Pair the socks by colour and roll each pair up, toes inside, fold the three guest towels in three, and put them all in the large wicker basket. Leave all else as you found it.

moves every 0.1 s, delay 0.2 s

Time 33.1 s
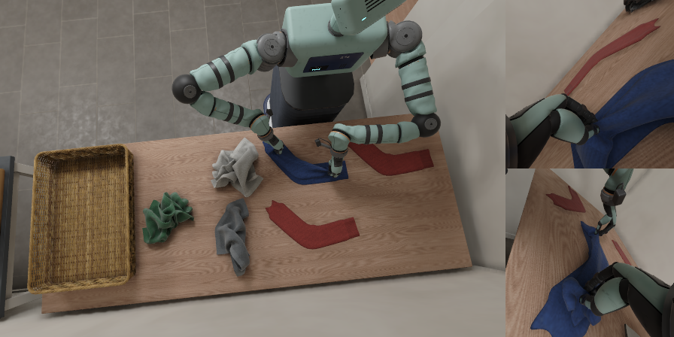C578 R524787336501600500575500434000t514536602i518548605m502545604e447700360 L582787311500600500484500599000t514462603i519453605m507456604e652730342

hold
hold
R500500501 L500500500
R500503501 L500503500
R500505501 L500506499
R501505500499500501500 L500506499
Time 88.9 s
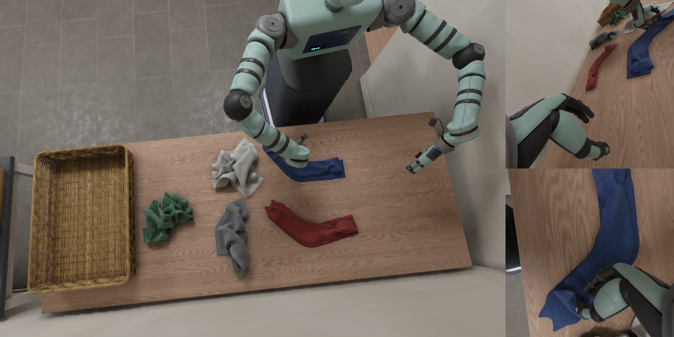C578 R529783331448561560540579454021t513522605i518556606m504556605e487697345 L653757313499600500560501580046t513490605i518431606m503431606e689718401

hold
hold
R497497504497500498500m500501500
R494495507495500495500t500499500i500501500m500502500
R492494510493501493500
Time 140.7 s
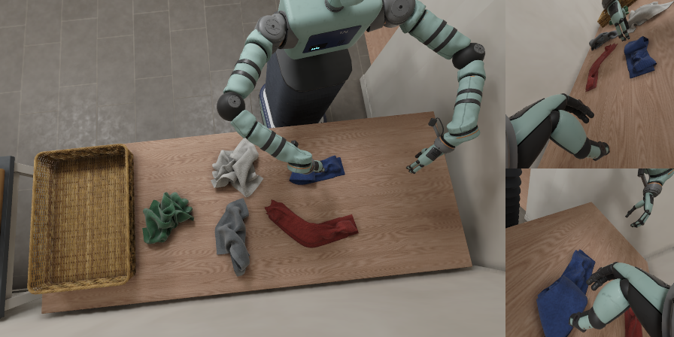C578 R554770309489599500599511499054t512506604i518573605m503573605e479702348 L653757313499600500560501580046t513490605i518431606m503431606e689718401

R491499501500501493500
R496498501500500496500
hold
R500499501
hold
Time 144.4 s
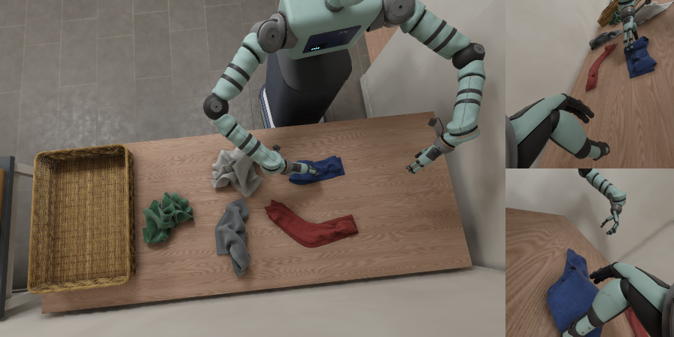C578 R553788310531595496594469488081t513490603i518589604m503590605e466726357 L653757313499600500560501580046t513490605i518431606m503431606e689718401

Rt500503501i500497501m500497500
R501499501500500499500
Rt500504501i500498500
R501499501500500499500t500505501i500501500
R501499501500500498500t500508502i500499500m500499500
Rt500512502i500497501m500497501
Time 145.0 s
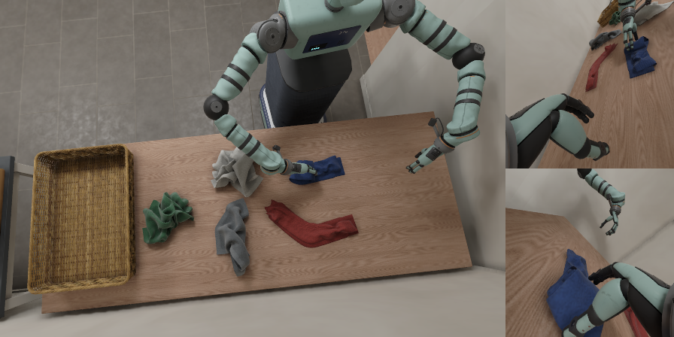C578 R553788310532595496594468488079t513493604i518583606m503587605e466728357 L653757313499600500560501580046t513490605i518431606m503431606e689718401

R500499501499500499500t500512502i500496501
R501499501499500498500
R501499501500500498500m500498500
Rt500502500e502510502
R500500501500500499500
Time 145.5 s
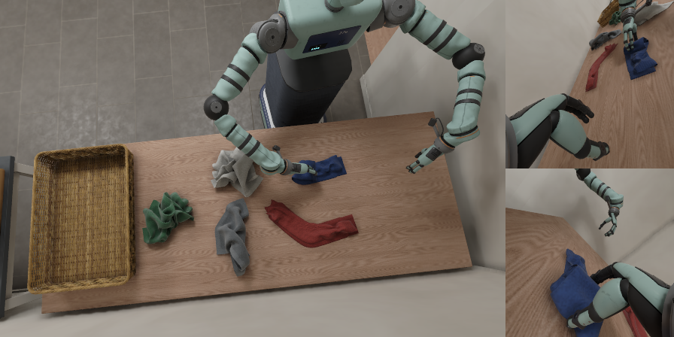C578 R554788310535593495593464488063t513506607i518580607m504584606e466730358 L653757313499600500560501580046t513490605i518431606m503431606e689718401

R501500501500500498500i500499500
hold
R500498501499500498500t500501500
Ri500499500m500499500
R500499501500499499500
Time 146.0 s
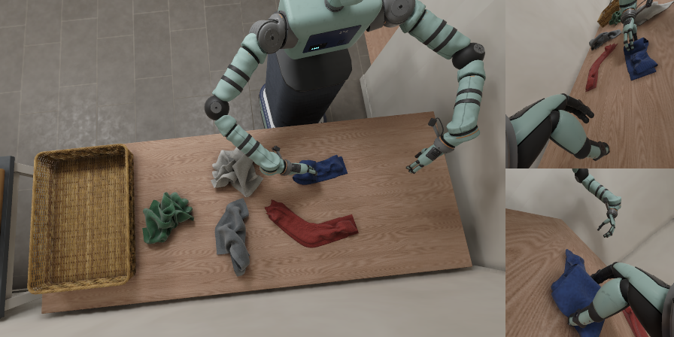C578 R554788310537593496592462488061t513507607i518578607m504583606e466733359 L653757313499600500560501580046t513490605i518431606m503431606e689718401

R500499501500499498500t500501499
Rm500499500e501511503
R500500501499500498500t500502499i500499500
Rt500502500i500498500m500498500
R499500501500500499500t500503499i500497499m500497499
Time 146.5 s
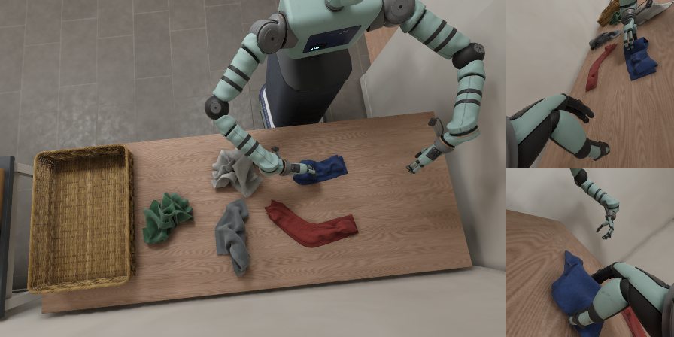C578 R554788310540591496591459489059t513508606i518578607m504582606e466737361 L653757313499600500560500580046t513490605i518431606m503431606e689719401

R500500501500500498500t500503499i500497499m500496499
R500500501t500503499
R500499501500500498500t500506499i500495499m500494500
R500499501t500507499i500494499m500493500
R499499502499499498500t500507499i500493499m500493500e502509503
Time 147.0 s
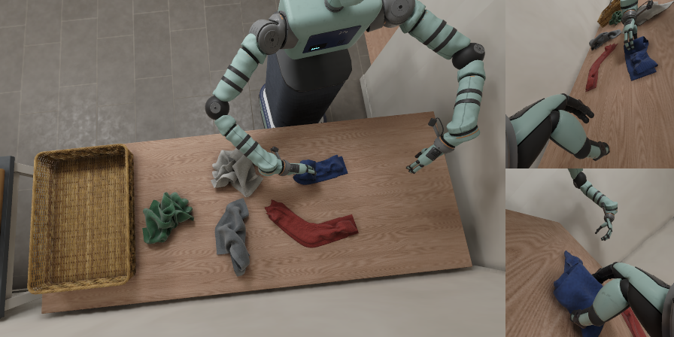C578 R554789310543590495590457489051t513512605i518574606m504578605e466739362 L653757313499600500560501580046t513490605i518431606m503431606e689719401

Rt500508499i500493499m500493500e502509503
R500499501t500507499i500493500m500493500
R500499501500500498500t500507499i500493500m500494500
Rt500506499i500494499m500494499e503511504
R499499501500499498500t500506499i500494499m500495499
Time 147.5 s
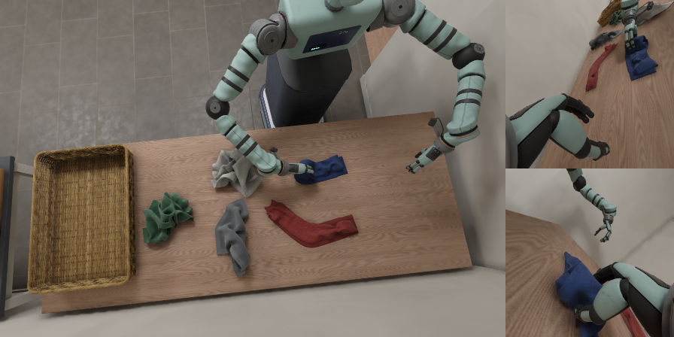C578 R554789310545589495588454490031t513522603i518564605m504567605e466742363 L653757313499600500560501580046t513490605i518431606m503431606e689718401

Rt500506499i500495499m500495499
R499500502499499499500m500496500
R499499502499499498500t500504499i500496499
Rt500504499m500497500e503508502
R500499501500500499500i500496500m500497500
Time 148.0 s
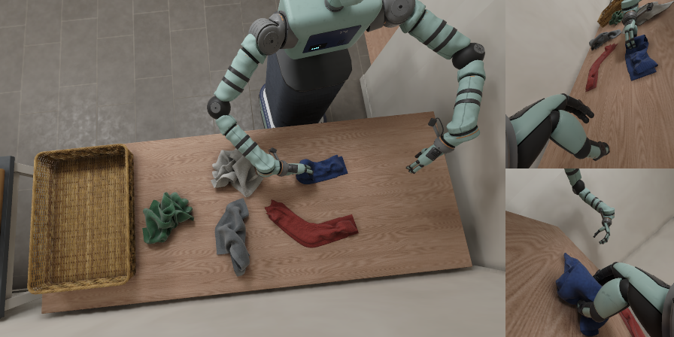C578 R554789310548587495587451492019t513528603i518558604m504560604e466745365 L653757313499600500560501580046t513490605i518431606m503431606e689718401

R500499501500500499500i500496500
Rt501504500
Rt501505499i500495499m500497499
Rt501506499
hold
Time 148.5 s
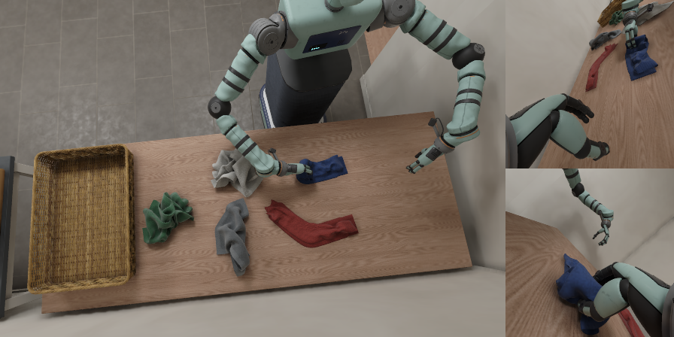C578 R554789310550586496586450492014t513529603i518556605m504557604e466747366 L653757313499600500560501580046t513490605i518431606m503431606e689718401

Rm500497500
Ri500495499
hold
Rt500506498m500497499
Ri499494499
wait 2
R501497501500499503500
R502495501501499506500t501507498m500497499
R504492501501498510500
R505490501501497513500
R505490501501498514500
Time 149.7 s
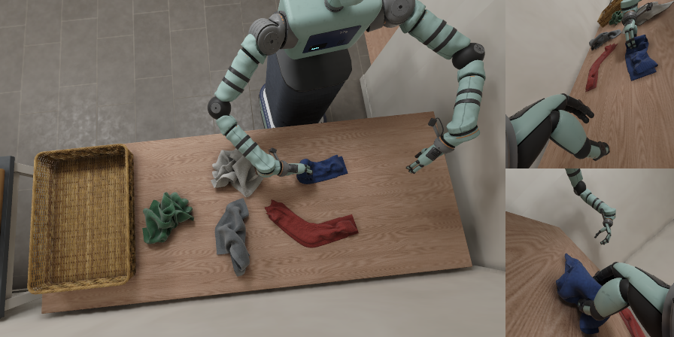C578 R554789310544590497589456493013t513529603i517555605m504556605e467742362 L653757313499600500560500580046t513490605i518431606m503431606e689718401

R506491501501498514500
R505491501500497514500
R506492501500497514500
R506493501500498514500
R506494501500498514500
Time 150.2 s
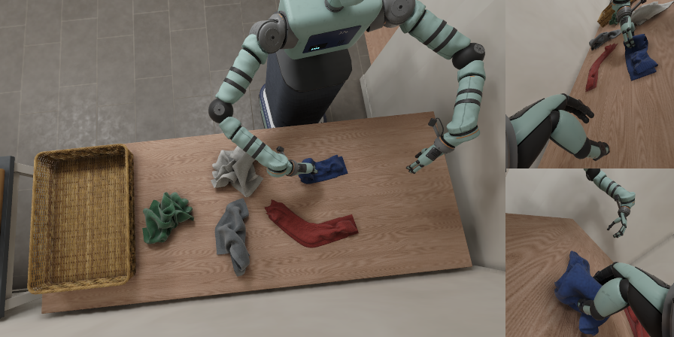C578 R557785310519598499598481497013t513529603i517554605m503556604e472729354 L653757313499600500560500580046t513490605i518431606m503431606e689718401

R507495502500497514500
R507495502500497514500
R507495501500498513500e523484487
R507495501500498513500
R508495502500498514500
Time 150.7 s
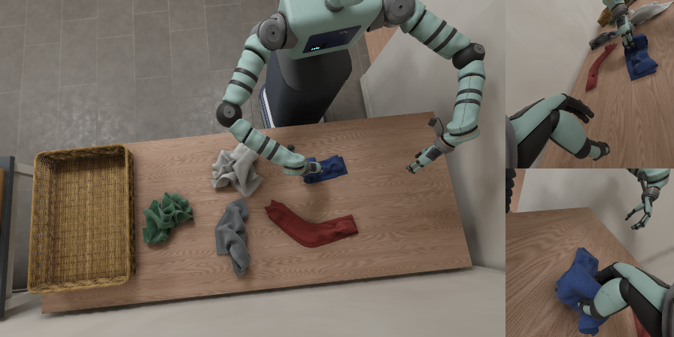C578 R560783310493600500600507502013t513529603i517554605m503555604e482720347 L653757313499600500560500580046t513490605i518431606m503431606e689718401

R508496502500498514500
R507497501499498514500
R507497501499497514500
R507498502499497514500m500498500
R507498502499498514500
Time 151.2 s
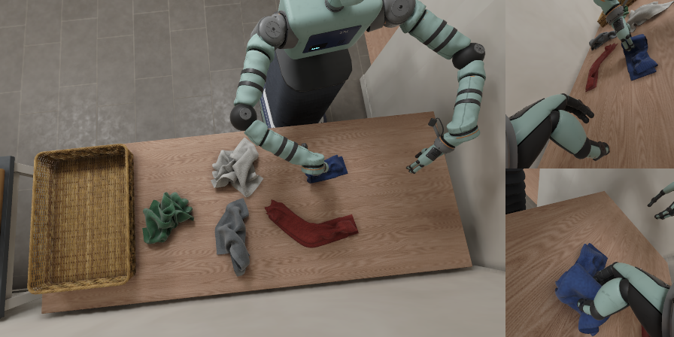C578 R563781310467594498594533506012t514530603i517554605m504555604e496714342 L653757313499600500560501580046t513490605i518431606m503431606e689718401

R507499502498498514500
R507500502498497514500
R506500502499497514500t500507498i500495498
R506501502498498513500
R506502502498498513500
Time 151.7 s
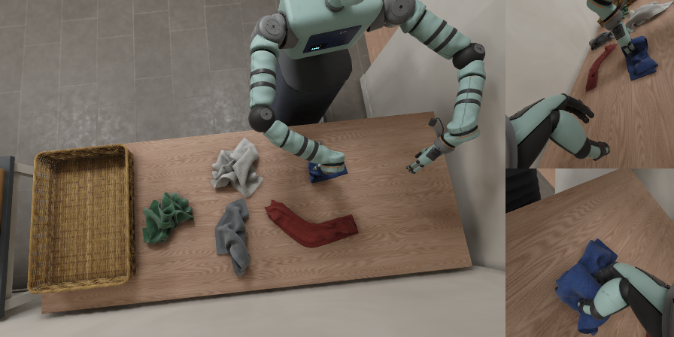C578 R566781310443582494581558509012t514530603i517554605m503555605e512710340 L653757313499600500560501580046t513490605i518431606m503431606e689718401

R506503503498497514500
R506504503498497514500
R506504503498498513500
R506504503498498513500
R505504502498497513500
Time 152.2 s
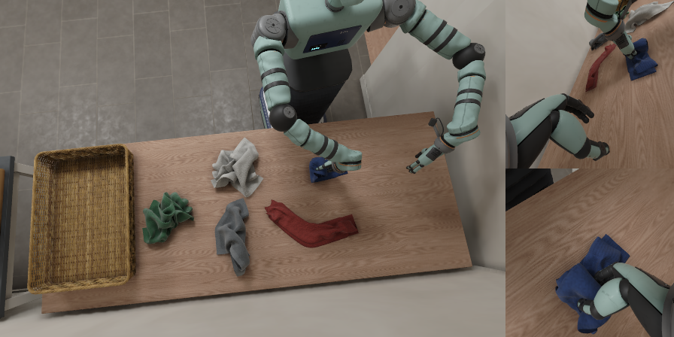C578 R569783311424564489563577510012t513530603i517553604m503555605e529712342 L653757313499600500560501580046t513490605i518431606m503431606e689718401

R504504502498497511500i500496499
R502503502498498507500
R501500502498499504500
R499499502
hold
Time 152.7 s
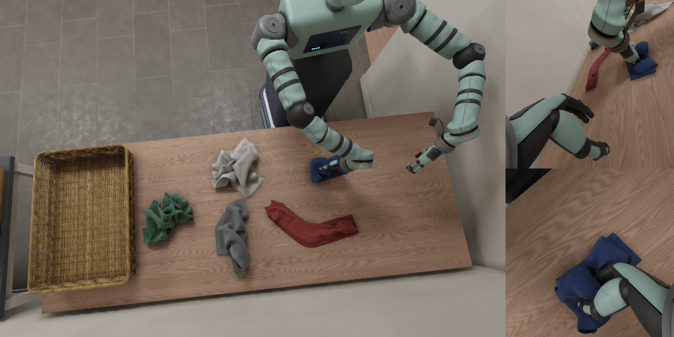C578 R572785311414547483547588509011t513530603i517553604m503555604e540716346 L654757313499600500560501580046t513490605i518431606m503431606e689718401

hold
hold
hold
R498498501
hold
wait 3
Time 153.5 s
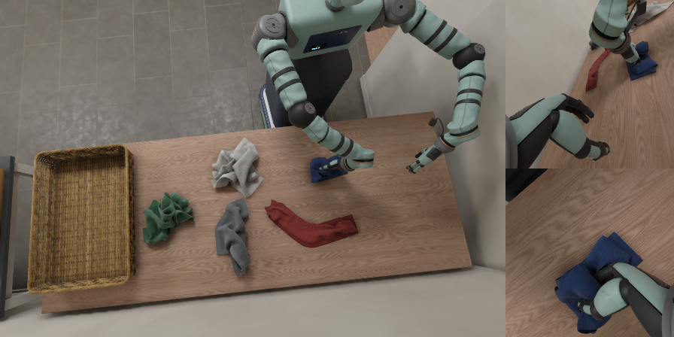C578 R572785311413547483546588509011t513530603i517553604m503555604e540716346 L653757313499600500560501580046t513490605i518431606m503431606e689718401

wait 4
R498498501501501499500t500504499i500497500
Rt500497500i500501500m500501500
R499497501500500498500t499491501i500505501m500504501
Ri500504501m500503501
R499497502500500498500t499490501i500507501m500506501
R499496502501500497500t500495500i500503500m500502500
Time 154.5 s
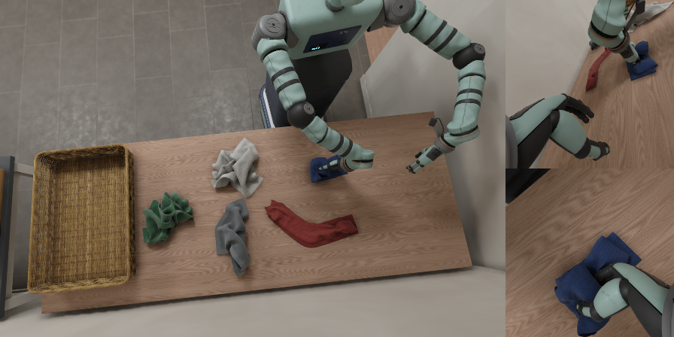C578 R572785311414549484548587509022t513523604i517557605m503557605e539715345 L653757313499600500560501580046t513490605i518431606m503431606e689718401

R499495501501500496500t500495500i500504500m500504500
R500495501501500496500t501500500i500501500m500501500
R504494502501500494500t500498500i500503500m500503500
R509492503501500491500i500502500
R511490503502500489500t500498500i500502500m500502500
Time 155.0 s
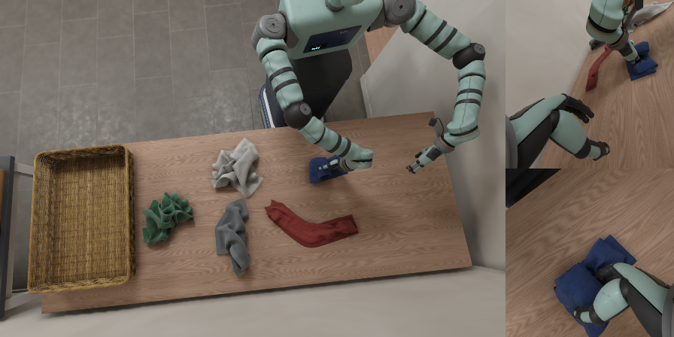C578 R573783312418556485555583511032t513517605i518562606m503561606e536713344 L653757313499600500560501580046t513490605i518431606m503431606e689718401

R510489503502500487500t500498500m500502500
R505489502502500487500t500497500i500502500m500502500e485493496
R500488501503500487500t500498500
R496486501503500486500t500497500i500503500m500503500
R494485501503501486500m500502500
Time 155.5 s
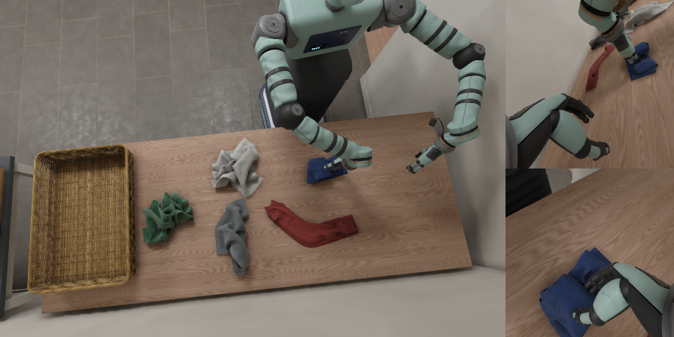C578 R578779313434574487572568514038t512514604i518564606m503565606e527709342 L653757313499600500560501580046t513490605i518431606m503431606e689718401

R493485500503501485500t500496500i500504500m500504500
R493487499503500485500t500498500i500502500m500502500
R492489499502500486500t500495500i500504500m500504500
R491491500502500486500t500498500i500502500m500502500
R490493500503501486500t500495500i500505500m500505500
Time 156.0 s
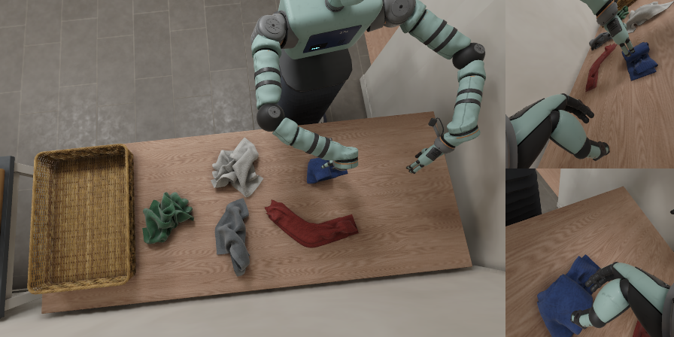C578 R576772312456590492588544517045t512510605i518568606m503569606e510708340 L653757313499600500560501580046t513490605i518431606m503431606e689718401

R489494499503501486500t500498500i500502500m500502500
R488495499503501486500t501495500i500505500m500505500
R487495499503501486500t501497500i500502500m500502500
R485496499503501486500t500494500i500506500m500506500
R485497498502502486500t500497500i500502500m500502500
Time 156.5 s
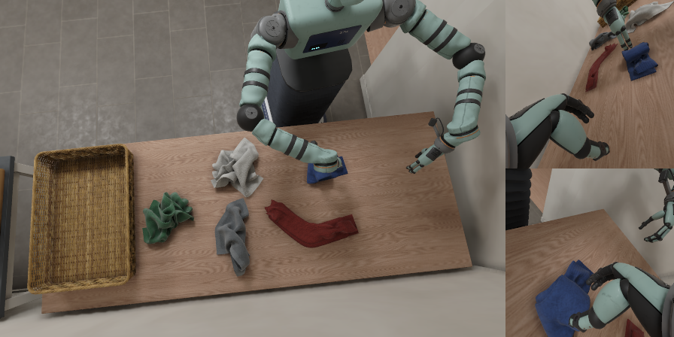C578 R571770312482598497597518517056t513505605i518574606m503574606e494713342 L653757313499600500560501580046t513490605i518431606m503431606e689718401

R487498499502501488500t500495500i500504500m500504500
R490499499501501492500t500497500
R495499500
R499499501500500499500
R500498501
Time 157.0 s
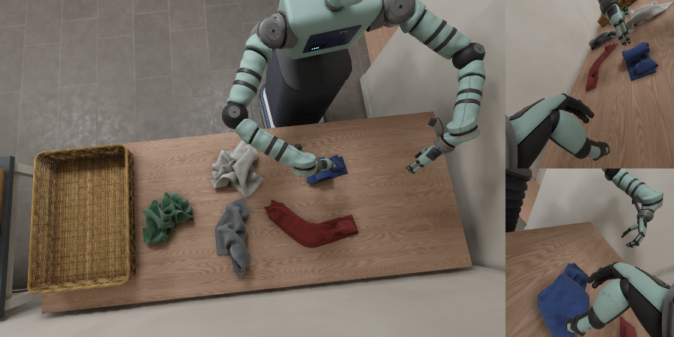C578 R566770310500600500599500515066t513500605i518578606m503578606e484718346 L653757313499600500560501580046t513490605i518431606m503431606e689718401

hold
Rt500498500i500503500m500503500
R499501502501500498500
R498504502501500496500t500497500i500503500m500504500
R497507502501500494500t500496500i500503500m500504500
R497509503501500492500i500503500
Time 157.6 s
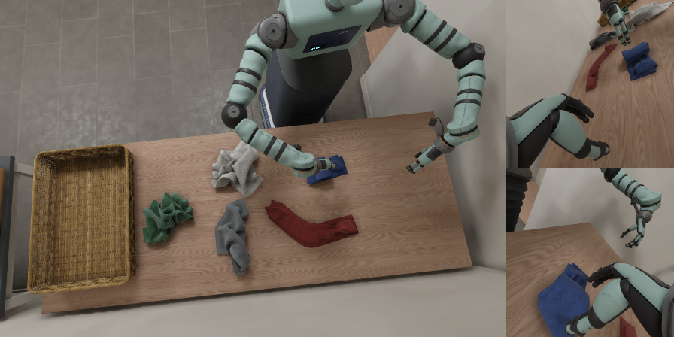C578 R566770311503600501599497515071t512498605i518581606m503581606e483720347 L653757313499600500560501580046t513490605i518431606m503431606e689718401

R497511503501500491500t500496499i500504499m500504499
R498511502501500492500e496515505
R498512502501500493500t500497499i500503499m500504500e498514504
R499512502501500493500i500502500m500502500e499516504
R500513501501500493500t501497499i500503499m500503500
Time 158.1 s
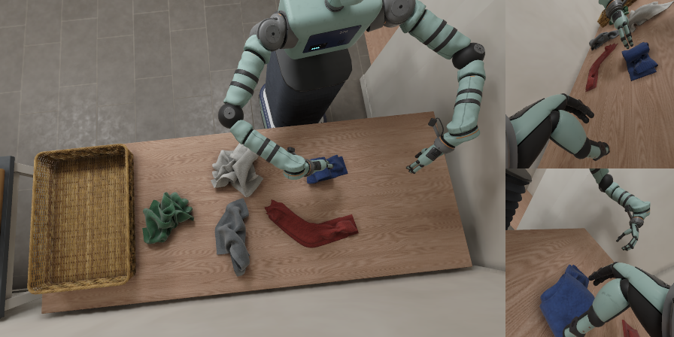C578 R565776311517599503597483515080t512493604i518586605m503586605e479728350 L653757313499600500560501580046t513490605i518431606m503431606e689718401

R500513501501500493500t501499500i499500500m501500500
R500512501500500495500t500498500i500501500m500502500
R501511502500500497500t500499500i500501500
R502508502m500501500
R502507501
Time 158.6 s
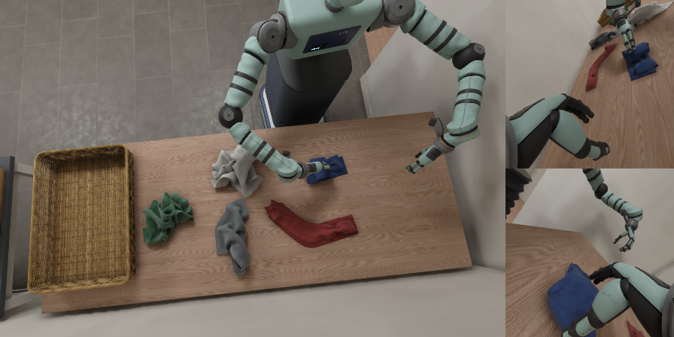C578 R566784312528596505595472515081t513490603i518589604m503589605e479737352 L653757313499600500560501580046t513490605i518431606m503431606e689718401

R501505501
R501502501
hold
hold
hold
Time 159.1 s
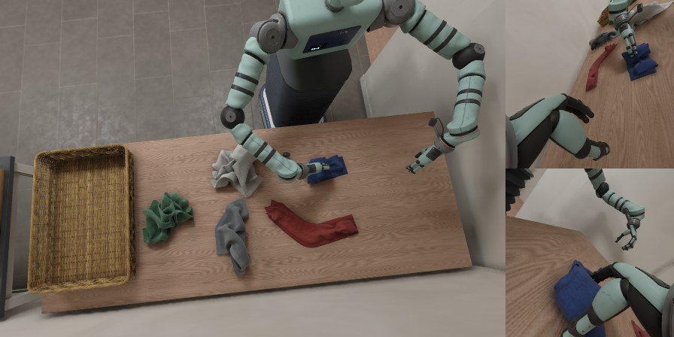C578 R567788312529596505595471515081t513489603i518589604m503589605e480738352 L653757313499600500560501580046t513490605i518431606m503431606e689718401

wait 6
R501499501t500503501i500498501m500499500
R501499501500500499500t500507502i500495501m500497500
Rt500501500i500499500m500499500
R501499502500500499500t500505501i500497501m500497500
R501499502500500498500t500501500i500499500
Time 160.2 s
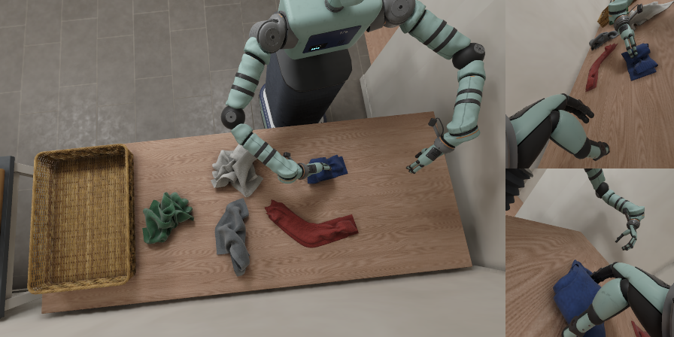C578 R567788312529595505594470515080t513494605i518585605m503588605e480739352 L653757313499600500560501580046t513490605i518431606m503431606e689718401

R501499501500500498500t500504501i500496501
R501500501500500498500t500507501i500494501m500498500
Rt500512502i500492501m500496501
R501499502500500499500i500493501
R501499502500500498500t500508500i500495500
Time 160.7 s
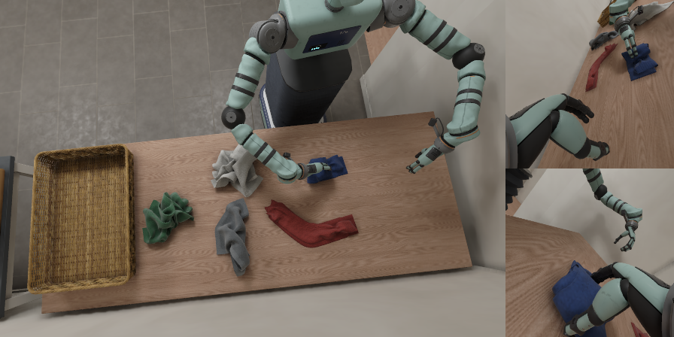C578 R568788312532594505593467514069t513500606i518580606m503585605e481740353 L653757313499600500560501580046t513490605i518431606m503431606e689718401

R501499501500500498500i500497500m500498500
R501499501500500498500
Rt500503500i500497500m500497500
R500499501500500499500t500504500i500496500m500496500
R499499501500500498500
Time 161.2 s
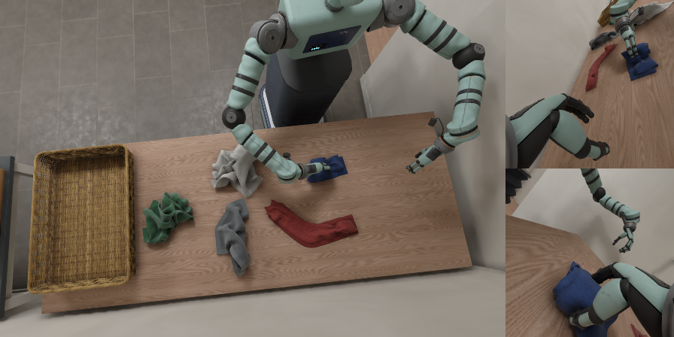C578 R569788312535593505592464514057t513508606i518575606m504581606e481742354 L653757313499600500560501580046t513490605i518431606m503431606e689718401

R499499501500500498500t500503499i500497499
R499499501500500498500t500503499i500497499m500497499
R500499501500500498500t500504499i500496499m500496499
R500499501t500507498i500493499m500493499
R499499501500500498500t500508499i500492500m500493500
